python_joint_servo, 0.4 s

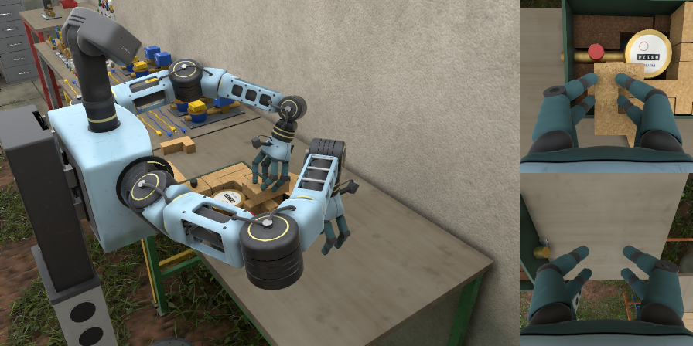R joints 120 78 -116 119 -83 90 -50, 401 -330 958, 0 0 -100, -1 -100 0, 44, tips 19 -31 131, 19 30 131, -19 30 131, -19 -31 131. L joints 102 -3 -111 58 -48 93 145, 434 -42 945, -42 0 -91, 0 100 0, 22, tips 19 19 131, 19 -19 131, -19 -23 132, -19 23 132. Torso joints 659. Base. Camera -154 -960 1660, 45 72 -53, 84 -55 -3
right.servo_j([2.086, 1.368, -2.018, 2.078, -1.457, 1.573, -0.875])
right.gripper.move(0.044)
right.move_thumb(0.019, -0.031, 0.131)
right.move_index(0.019, 0.030, 0.131)
right.move_middle(-0.019, 0.030, 0.131)
right.move_ring(-0.019, -0.031, 0.131)
left.servo_j([1.782, -0.047, -1.930, 1.021, -0.833, 1.621, 2.539])
left.gripper.move(0.022)
left.move_thumb(0.019, 0.019, 0.131)
left.move_index(0.019, -0.019, 0.131)
left.move_middle(-0.019, -0.023, 0.132)
left.move_ring(-0.019, 0.023, 0.132)
torso.move(0.659)
base.move(0.000, 0.000, 0.000)

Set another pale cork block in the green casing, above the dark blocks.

right.gripper.move(0.045)
right.move_ring(-0.019, -0.030, 0.131)
left.servo_j([1.782, -0.048, -1.930, 1.020, -0.834, 1.621, 2.539])
left.gripper.move(0.023)
left.move_middle(-0.019, 0.016, 0.111)
left.move_ring(-0.019, -0.017, 0.111)
base.move(-0.003, -0.016, 0.000)
